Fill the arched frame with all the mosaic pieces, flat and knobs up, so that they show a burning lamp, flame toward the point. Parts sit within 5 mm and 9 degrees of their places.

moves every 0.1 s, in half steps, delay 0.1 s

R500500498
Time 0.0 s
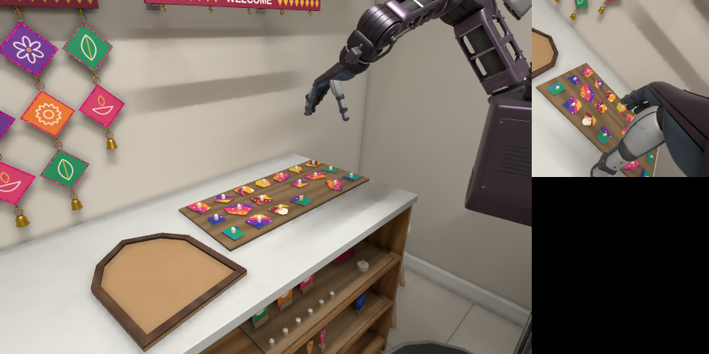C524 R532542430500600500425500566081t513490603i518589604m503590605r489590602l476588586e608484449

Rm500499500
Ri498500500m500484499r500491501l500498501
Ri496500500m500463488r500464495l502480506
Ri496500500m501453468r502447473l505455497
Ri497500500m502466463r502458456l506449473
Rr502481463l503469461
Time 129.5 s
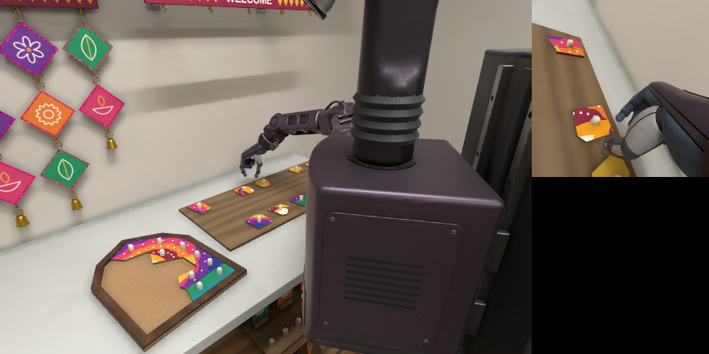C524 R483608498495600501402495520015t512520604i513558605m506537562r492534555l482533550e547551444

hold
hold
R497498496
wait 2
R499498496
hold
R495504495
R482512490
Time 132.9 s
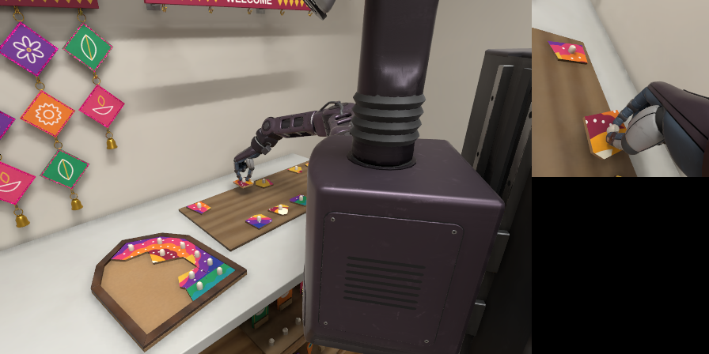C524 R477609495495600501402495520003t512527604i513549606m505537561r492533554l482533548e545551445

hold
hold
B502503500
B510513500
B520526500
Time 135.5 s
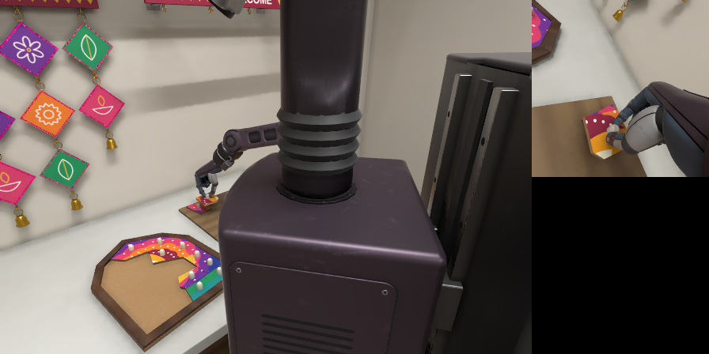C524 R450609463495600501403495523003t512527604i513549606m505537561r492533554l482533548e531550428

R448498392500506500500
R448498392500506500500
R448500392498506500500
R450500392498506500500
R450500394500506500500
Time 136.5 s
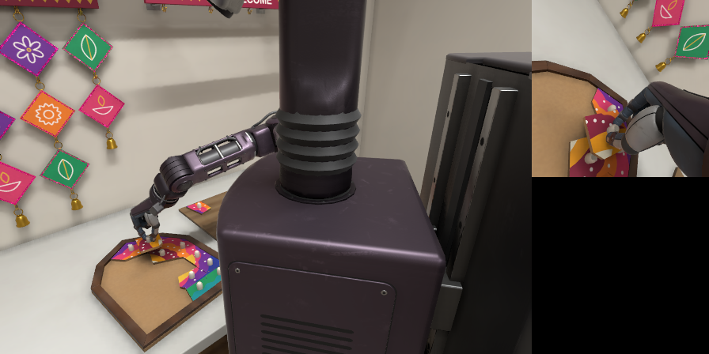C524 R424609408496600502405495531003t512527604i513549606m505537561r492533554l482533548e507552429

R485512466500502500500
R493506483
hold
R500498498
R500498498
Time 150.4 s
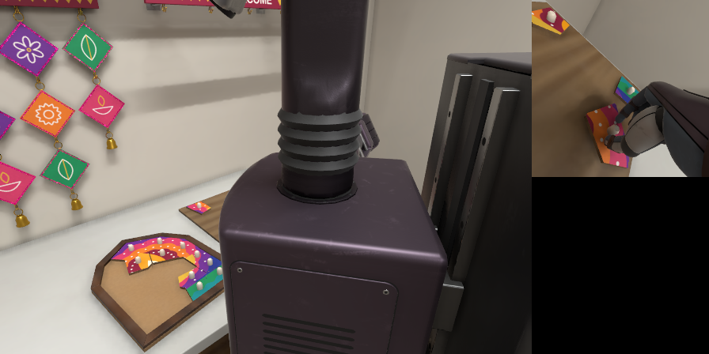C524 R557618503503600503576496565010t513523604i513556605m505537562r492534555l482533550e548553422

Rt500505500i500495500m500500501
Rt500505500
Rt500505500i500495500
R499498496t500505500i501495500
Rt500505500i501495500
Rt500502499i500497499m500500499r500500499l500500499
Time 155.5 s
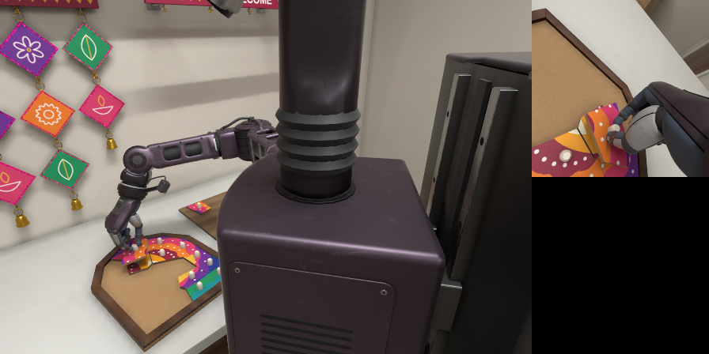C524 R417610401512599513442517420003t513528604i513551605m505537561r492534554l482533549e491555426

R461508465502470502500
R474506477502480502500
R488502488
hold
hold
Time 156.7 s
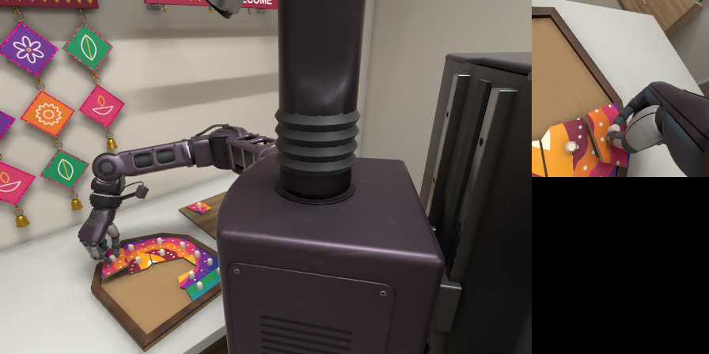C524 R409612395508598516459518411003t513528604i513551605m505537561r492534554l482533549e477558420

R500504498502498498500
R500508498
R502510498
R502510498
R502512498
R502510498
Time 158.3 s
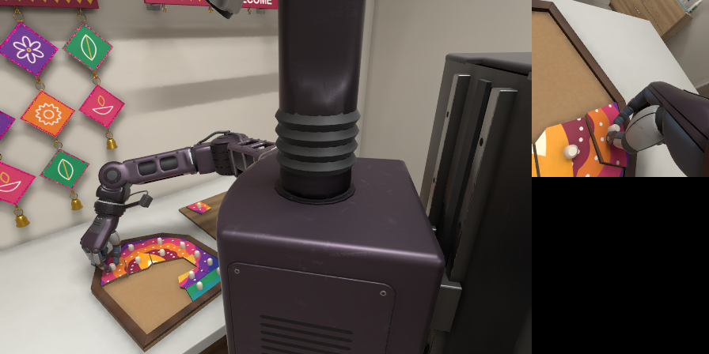C524 R408617394504600507459508409003t513528604i513551605m505537561r492534554l482533549e478562420

R504506501489500508500
R502502502493500505500
hold
Rt501502500m500500499r500500499
hold
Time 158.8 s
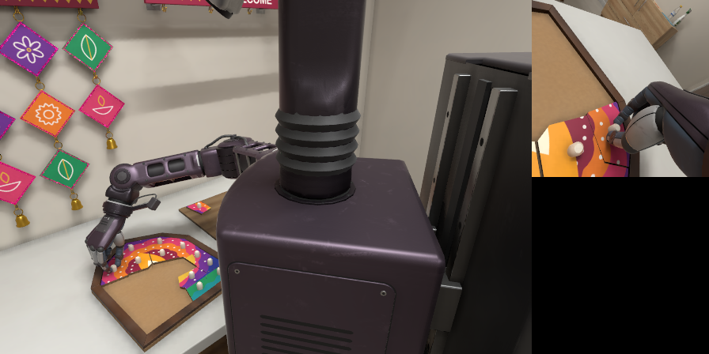C524 R409618394499600499459499409003t513528605i513551605m505537560r492534553l482533549e481564421

hold
Rt500501500i500499500
Rt499500500i500499500
Rt500498500i500502500m500500501r500500501
Rt500495500i500504500
Ri500505500
Rt500496500
Rm500500501r500500501l500500501
hold
R502494498t500497500i500502500m500500501r500500501
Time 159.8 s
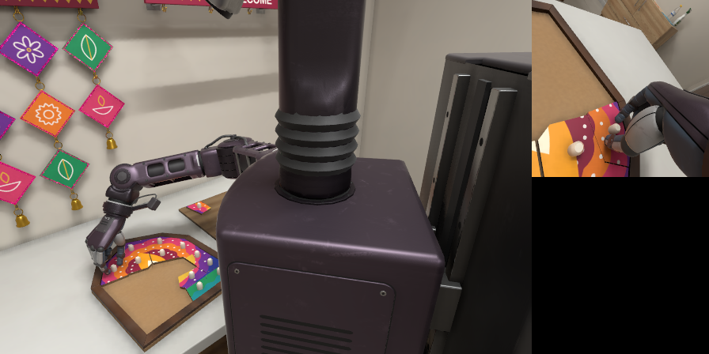C524 R409618395499600499458499409011t513523605i513556605m505537561r492534554l482533549e481564421

R502484498
R500470500498500500500
R498460502494500501500
R496460515
R493466533
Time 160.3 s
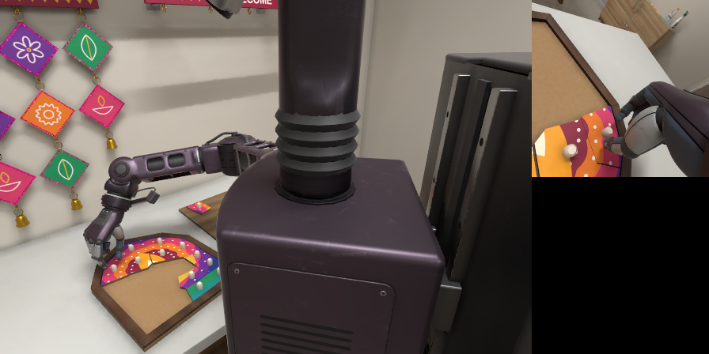C524 R408613395498600497459497409014t513520605i513558605m506537562r492534555l482533550e482562421

R493474533e492484499
R497488519
hold
R502498498500500500500
hold
R507498507500506500500
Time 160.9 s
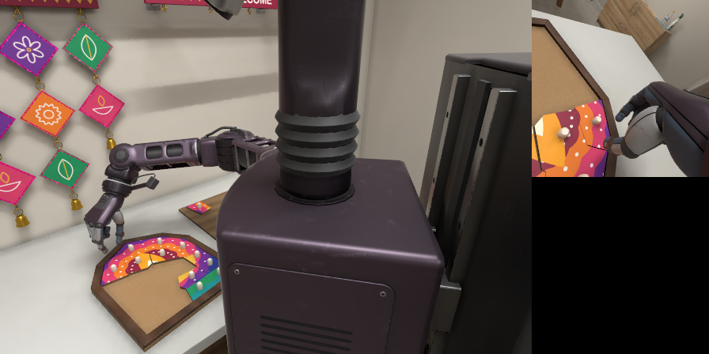C524 R407608401498600496459496409015t513520605i513558605m506537562r492534555l482533550e480560421

R516500524500514500500
R531500548500524500500
R544500568500534500500
R555498585500544500500
R561496598500550500500
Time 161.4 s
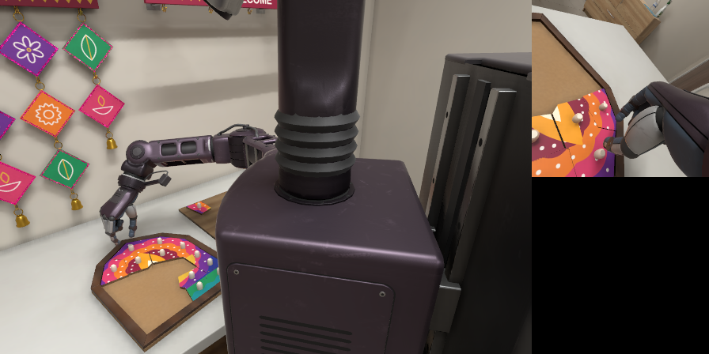C524 R413608410498600496444496417015t513520605i513558605m506537562r492534555l482533550e489559425

R566498606500554500500
R568498605500554500500
R566498608502554500500
R566498608502554500500
R566500606500554500500
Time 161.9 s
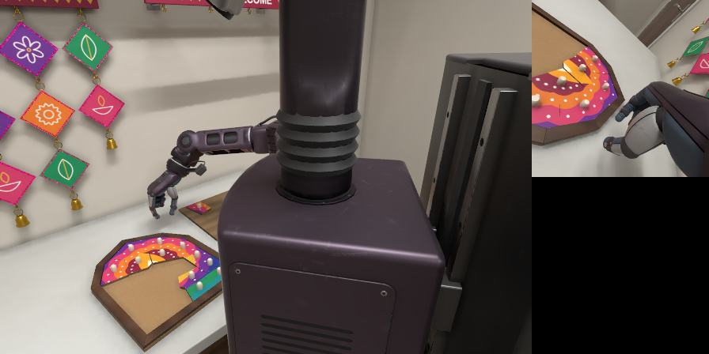C524 R429608438496600498412496452015t513520605i513558605m506537562r492534555l482533550e511556429

R566498606500554500500
R561498598502550500500
R550498582502542500500
R537500561502532500500
R524498541502522500500
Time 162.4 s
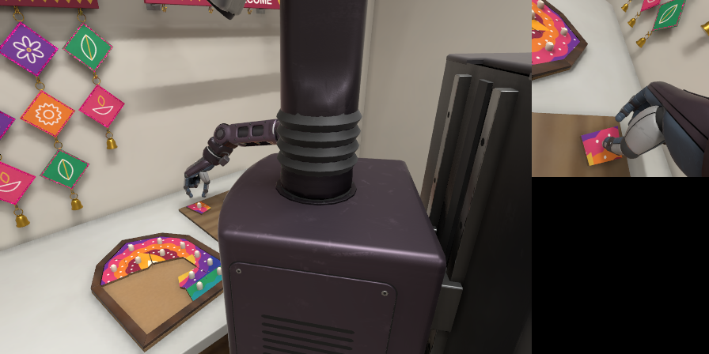C524 R445608464496600499400496496015t513520605i513558605m506537562r492534555l482533550e522552429

R516498524500514500500
hold
R500500500
hold
hold
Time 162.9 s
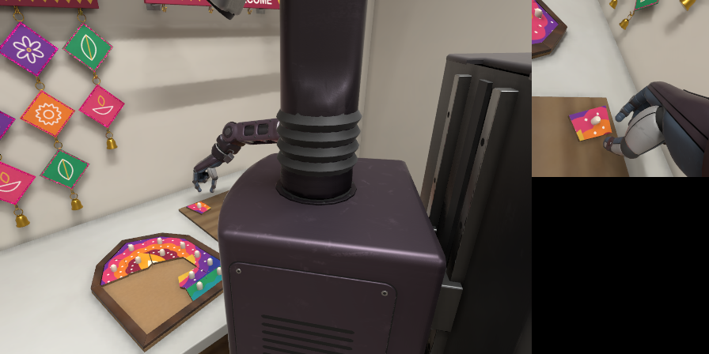C524 R449608471495600500400496507015t513520605i513558605m506537562r492534555l482533550e523552429

hold
hold
R497498496
hold
R499498496
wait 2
R489508492
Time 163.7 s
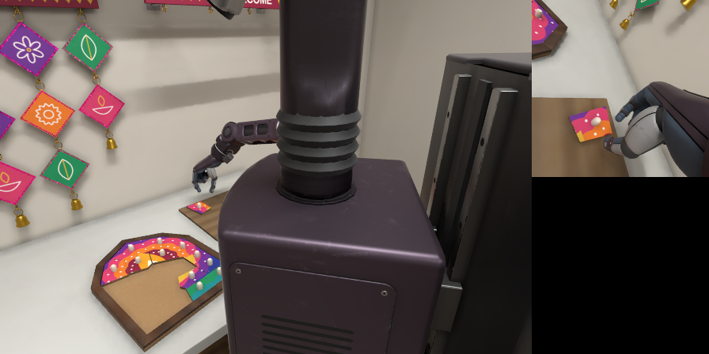C524 R449608470496600500400496507015t513520605i513558605m506537562r492534555l482533550e523552429

R480518485t500501500i500499500
R475528481502500500500
R477530483t500502500
R486530488t500504499i500498499r500500499l501500500
R493528493t500501500i499500500r500500501
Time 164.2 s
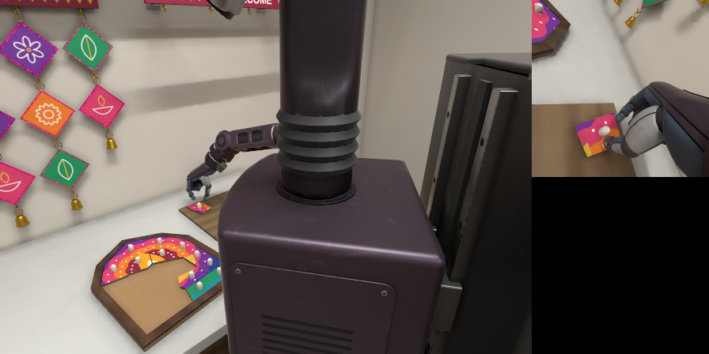C524 R444614467496600500400496507013t513522605i513557605m506537562r492534555l482533550e521554429

R497522496t500502500i500498500r500501500
R500514498t500501500m500500499r500500499l500500499
R500506498
Rt500499500i499500500m500500501r500500501l500500501
hold
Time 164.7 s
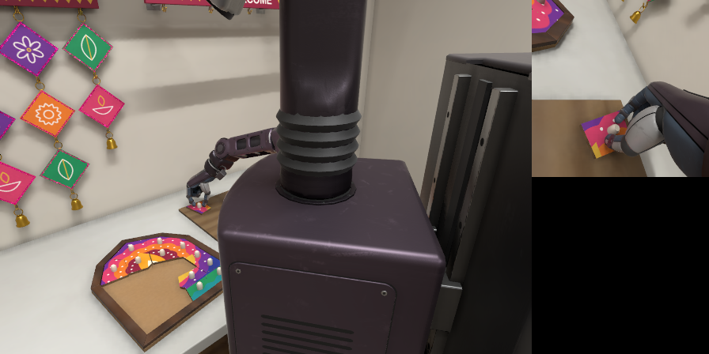C524 R443618467496600501400496507009t513524604i513555605m506537561r492534554l482533549e519555429

Rt500504500i500496500
hold
Ri501495500
Rt500504500i501495500
Rt500504500i501495500
Rt500501499i500498499
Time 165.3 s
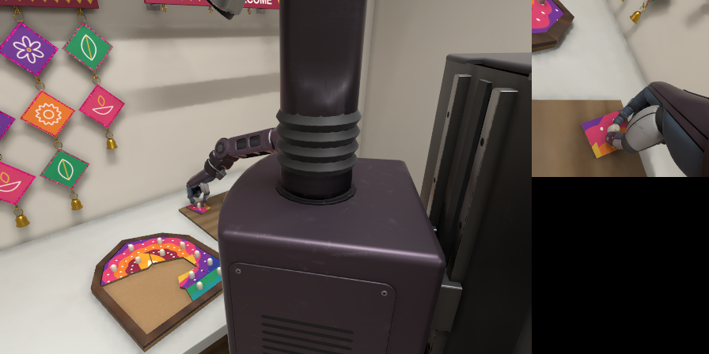C524 R443618467496600501400496507004t513527604i513551606m506537563r492534556l482533550e519555429

R502498498t500501499m500500499r500500499l500500499
R502492498m500500498r500500498
R500484498l500500498
R499472496
R499466496
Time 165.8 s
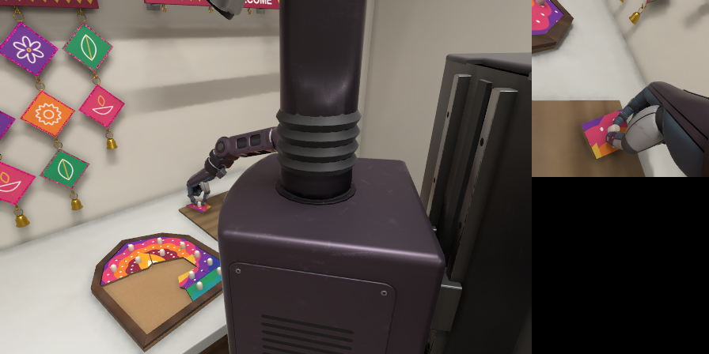C524 R443617467496600501400496507004t513527604i513550605m506537561r492534554l482533549e520555429

R500466498
R500470500
R500482498m500500499r500500499
hold
hold
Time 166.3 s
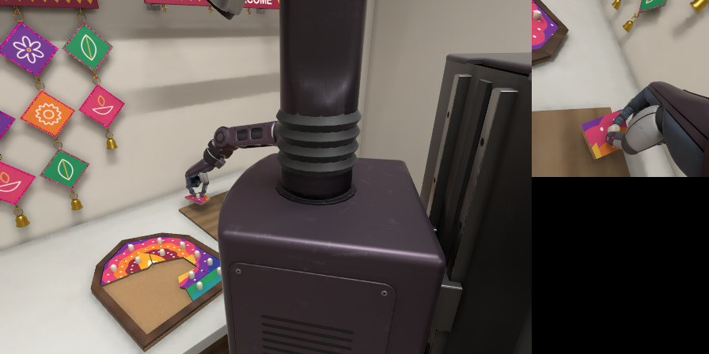C524 R443609467496600501400496507004t513527604i513550605m506537560r492534554l482533548e521553429

R500498498
R499498494
R493498479
R488498457
R482498432500502498500
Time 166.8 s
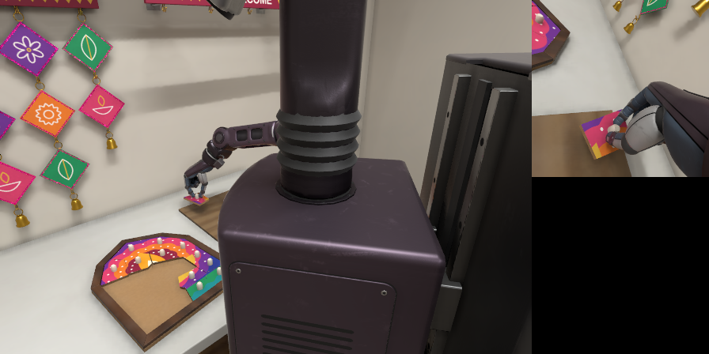C524 R442609464496600501400496507004t513527604i513550605m506537560r492534553l482533548e522553429

R477498414
R471500395
R467500386500502500500
R467500382
R466498380500502500500
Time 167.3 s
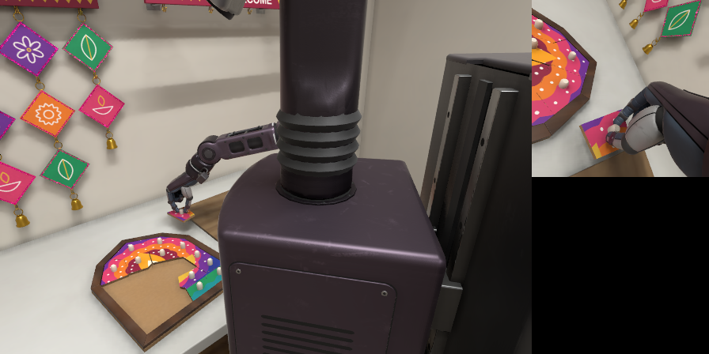C524 R436609440497600501400497509004t513527604i513550605m506537560r492534553l482533548e525551429

R467498382500504498500
R465498382
R465500382
R467500382498502500500e437524499
R467500382e426526495
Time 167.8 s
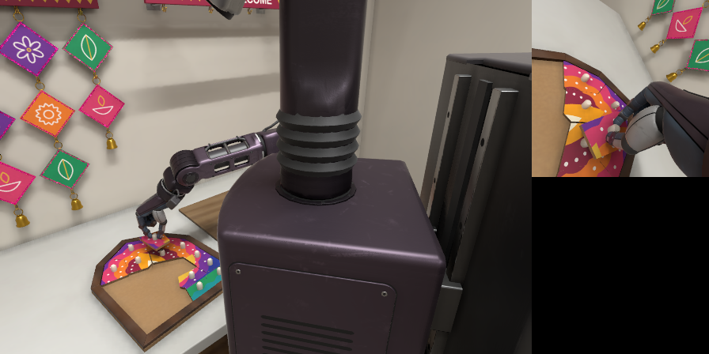C524 R427609409498600501401497511004t513527604i513550605m506537560r492534553l482533548e516556429

R467500386500502498500e415530488
R471508397500502498500
R478514416
R485516441500502500500
R490512461t500502500
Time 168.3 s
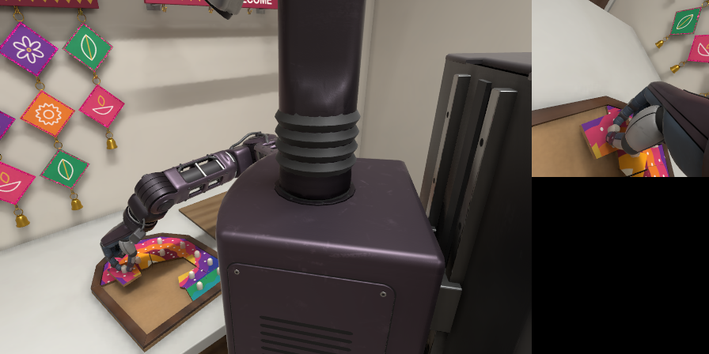C524 R420611383498600501401498513004t513527604i513550605m506537560r492534553l482533548e496564426

R495506480
hold
hold
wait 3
R502498500
hold
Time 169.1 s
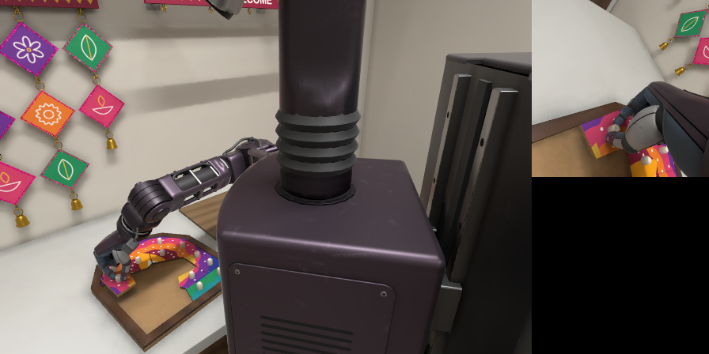C524 R419613380498600501401498513004t513527605i513550605m506537560r492534553l482533548e491567424

hold
R500500498
hold
R500502498500500498500
R500508498499502496500
R498514498499502496500
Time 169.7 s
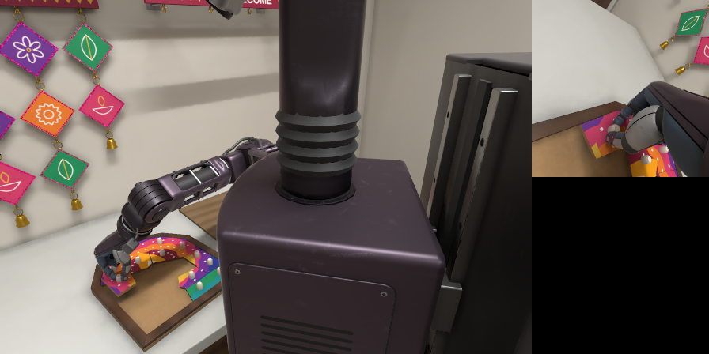C524 R419613380499600501401499513004t513527605i513550605m506537560r492534553l482533548e491567424

R500516498
R500516500
R500516500
R500512498
R498506498
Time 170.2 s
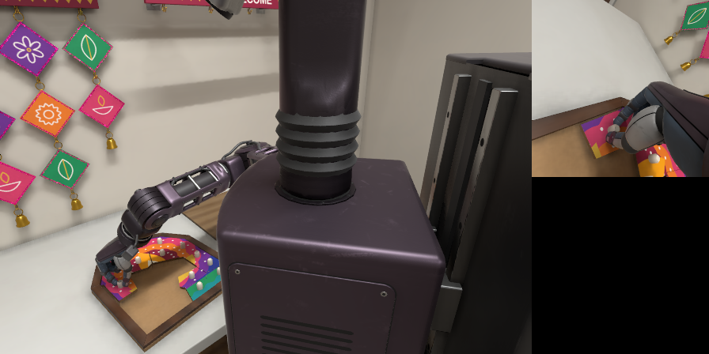C524 R419617380500600501401500514004t513527605i513550605m506537560r492534553l482533548e491568424

R494502499
R492500499
R492500499
hold
R500500498t500501500i500499500
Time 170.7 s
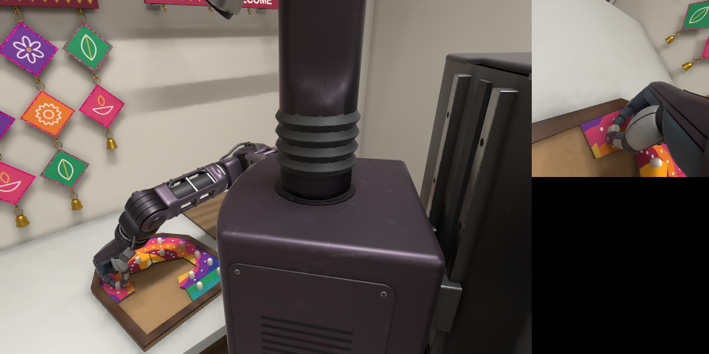C524 R417618380501600501401500514004t513527605i513550605m506537560r492534553l482533548e490569423

Rt500501500i500501500
Rt500498500i500502500
Rt500495500i500504500
Rt500495500i500504500
Ri500504500m500500501r500500501l500500501
Rr500500502
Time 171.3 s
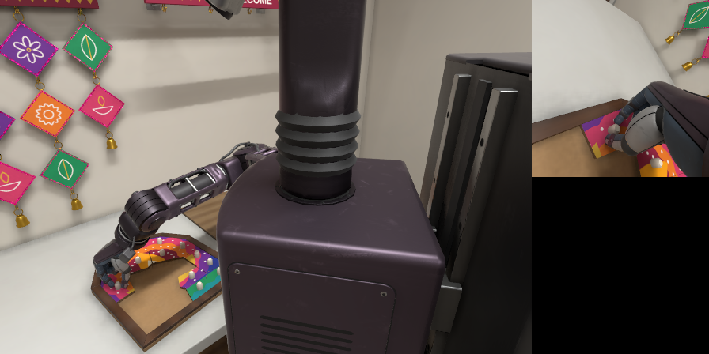C524 R417618380500600501401500514009t513523605i513554605m506537560r492534553l482533548e490569423

Ri499502500m500500502l500500501
R500494498t500498500i499503500l500500501
R500484498
R502472500500500502500
R506460501501500508500
R517458508499500510500
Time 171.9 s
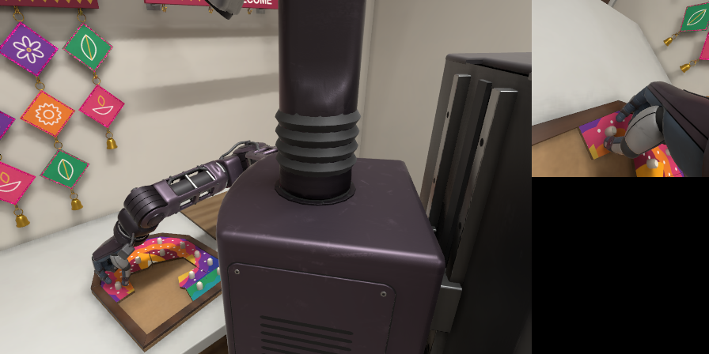C524 R417615380500600501401500514014t513521605i512558605m506537562r492534555l482533550e490568423

R533464515
R533476517
hold
R504498501
R500500498
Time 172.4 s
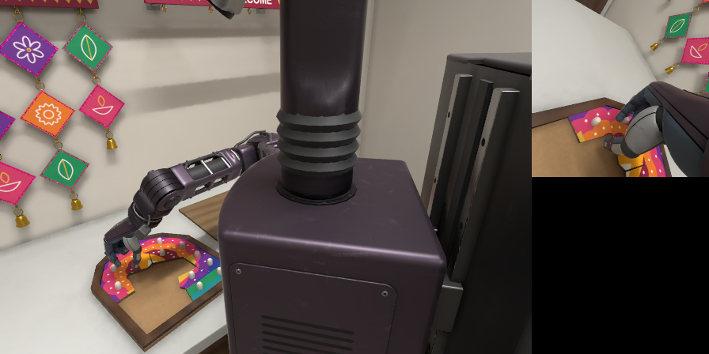C524 R423608384495600500401495514015t513520605i512558605m506537562r492534555l482533550e498564427

hold
B498498500
B493491500
B486482500
B479472500
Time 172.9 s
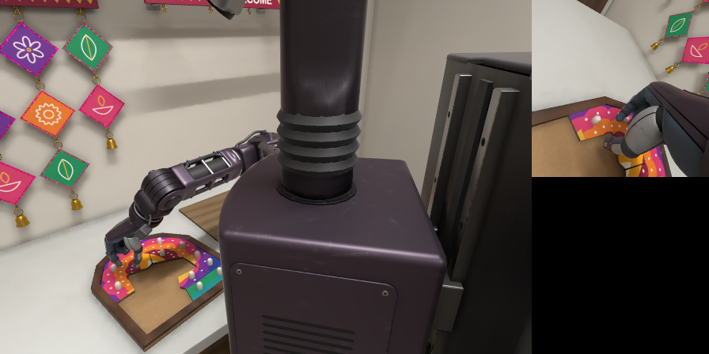C524 R423608384496600500401496514015t513520605i512558605m506537562r492534555l482533550e499564428

B473464500
B468457500
B464453500
B462450501
B461448501
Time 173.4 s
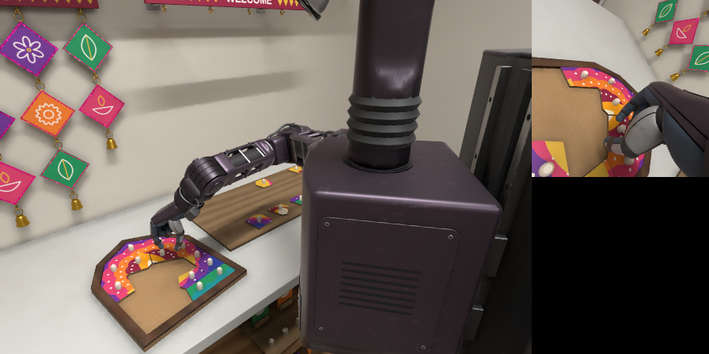C524 R444608401496600500401496514015t513520605i512558605m506537562r492534555l482533550e519564444

B461448500
B463451500
B466455500
B471461500
B476468500
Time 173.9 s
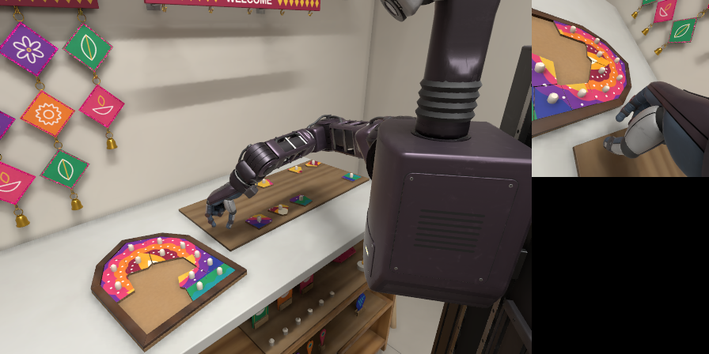C524 R470608422495600500401495514015t513520605i512558605m506537562r492534555l482533550e545564465

B482477500
B489486500
hold
hold
hold
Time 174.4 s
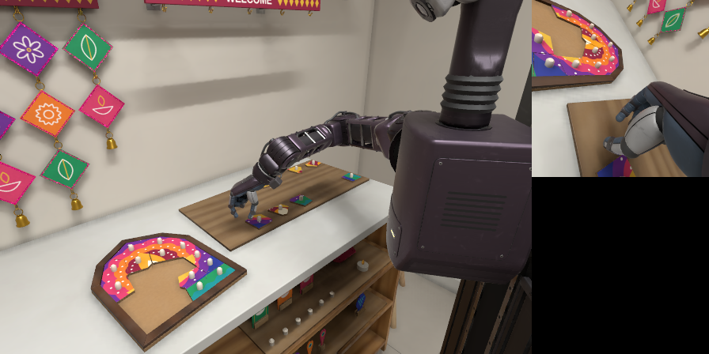C524 R481608430495600500401495514015t513520605i512558605m506537562r492534555l482533550e555564473

hold
hold
hold
hold
R511500517500504500500
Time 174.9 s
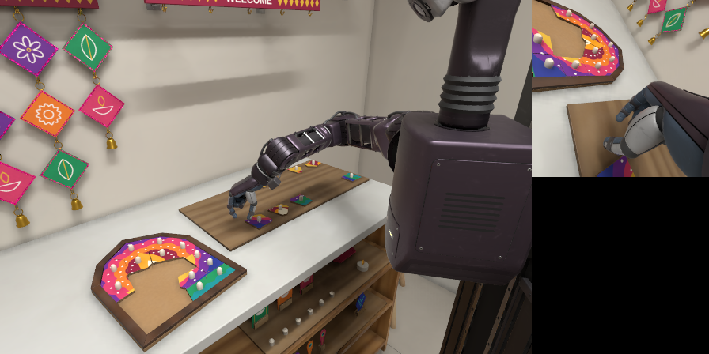C524 R480608430496600500401496514015t513520605i512558605m506537562r492534555l482533550e555564473

R524500537500510500500
R540498563500518500500
R548498582500522500500
R559498597500526500500
R564500606500530500500
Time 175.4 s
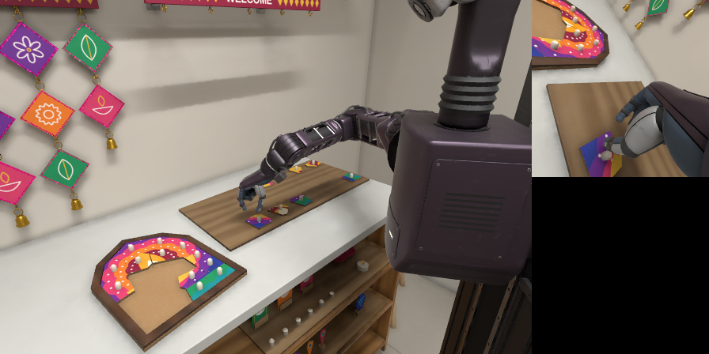C524 R487608443496600501403496525015t513520605i512558605m506537562r492534555l482533550e568559476

R567500610502530500500
R567498613502530500500
R565498612500530500500
R565500612500530500500
R565500610500530498500e550470483
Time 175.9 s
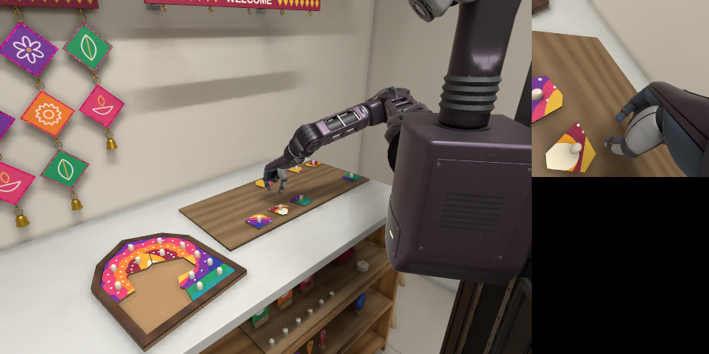C524 R504608472496600502413495550015t513520605i512558605m506537562r492534555l482533550e590546474

R567498612502530498500e544480483
R565498612502530500500e534480485
R565498612502532500500e525482488
R565500612500532500500
R565500612500530500500
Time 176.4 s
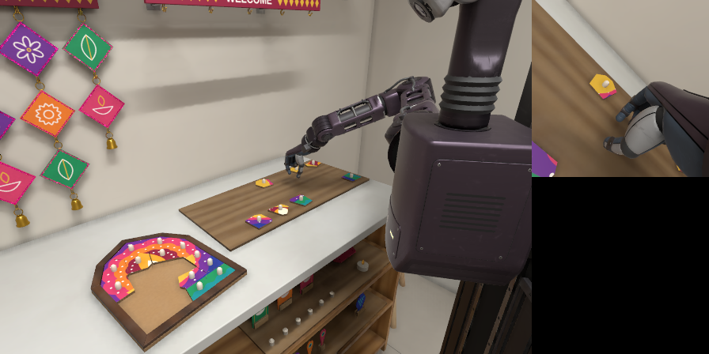C524 R522608502497600503430496571015t513520605i512558605m506537562r492534555l482533550e601540470

R567500612502530500500
R565498612502530498500
R565498612502530498500
R562498608502530500500
R554500593502526500500
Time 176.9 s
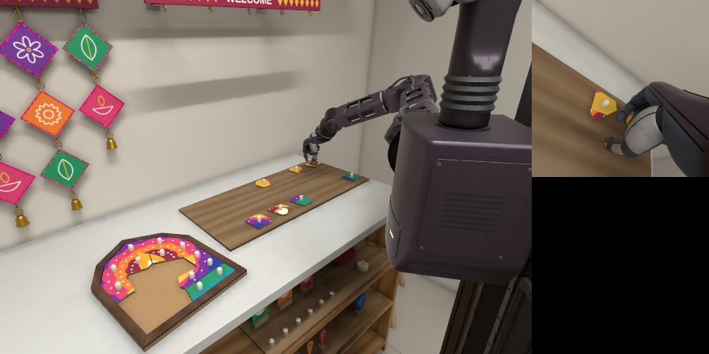C524 R539608532498600503452496588015t513520605i512558605m506537562r492534555l482533550e600539470

R546500578502522500500
R530500554502516500500
R517498532502510498500
R506498513
hold
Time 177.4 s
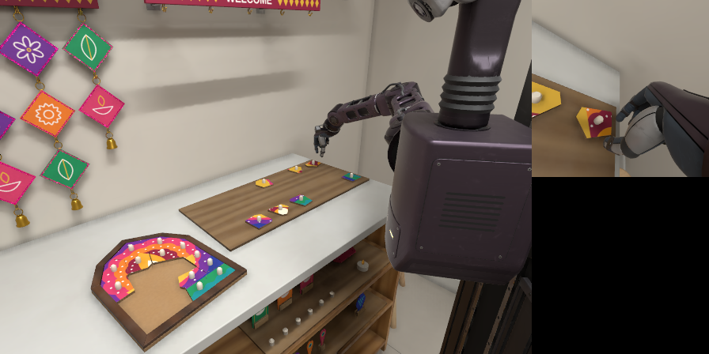C524 R550608550498600504468496595015t513520605i512558605m506537562r492534555l482533550e594544473

R498500498500500500500
hold
hold
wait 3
R497498496
hold
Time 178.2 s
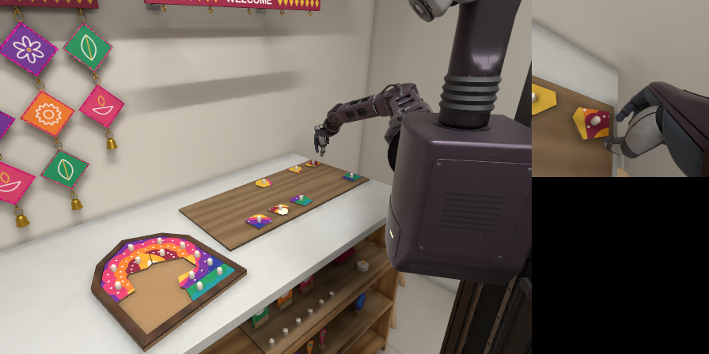C524 R550608551499600504469496595015t513520605i512558605m506537562r492534555l482533550e593545473

hold
hold
R488508504
R479518511t500502500
R474526514t500501500i500499500
R476528514t500502500
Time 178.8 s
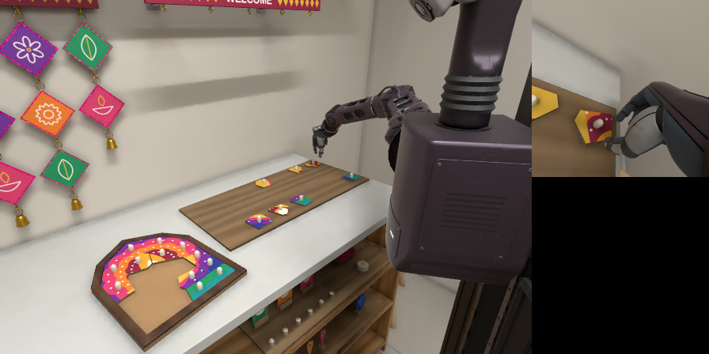C524 R548610552499600504469496595014t513521605i512558605m506537562r492534555l482533550e591547474

R485530506t500503499i500498500
R492528501t500501500i500498500
R498522498t500502500
R500514498t500502500m500500499r500500499l501500499
Rt500499500m499500500r500500501l501500500
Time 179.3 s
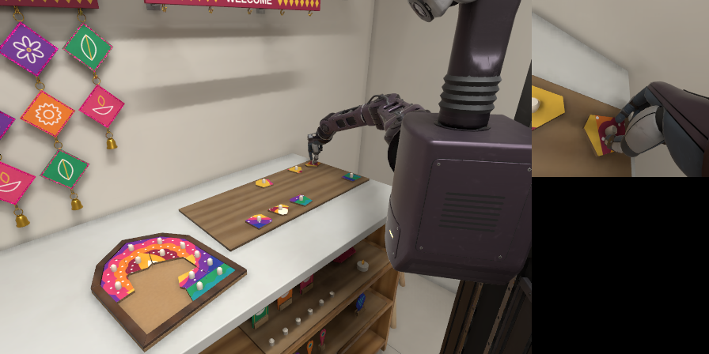C524 R544617554499600504469496595011t513523604i513556605m506537562r492534555l482533550e584552475

Rt500499500r500500501
Rm500500501l500500501
Rt500505500i500496500
hold
Rt500505500i501495500
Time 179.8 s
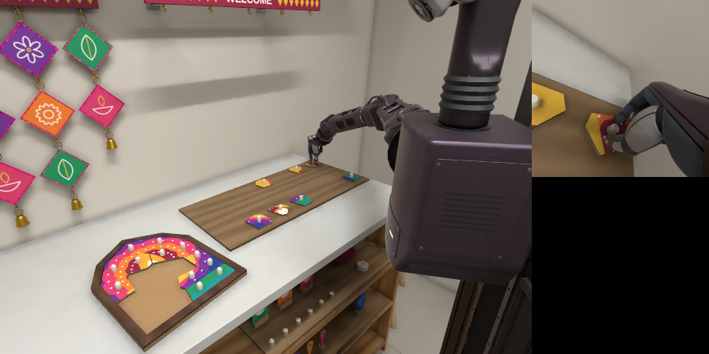C524 R545618554499600504469496595007t513526605i513554605m505537562r492534556l482533550e584552475

Rt500505500i501495500
Rt500504500i501495500
Rt500502499i500498499
R497496496m500500499r500500499l500500499
R497490496m500500498r500500498
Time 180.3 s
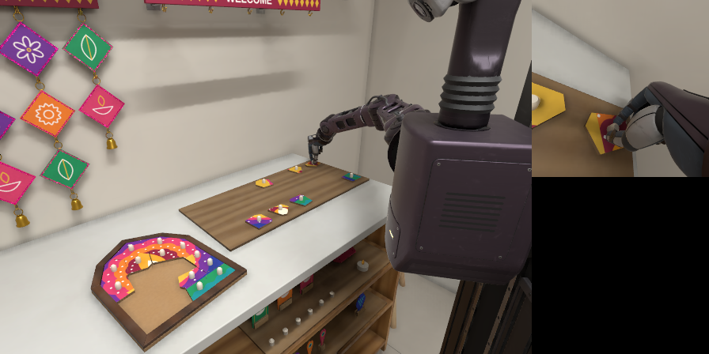C524 R545618554499600504469496595003t513529605i513551605m505537562r492534556l482533550e584552475

R500478498l500500498
R500468498
R499464496
R499466496
R499474496
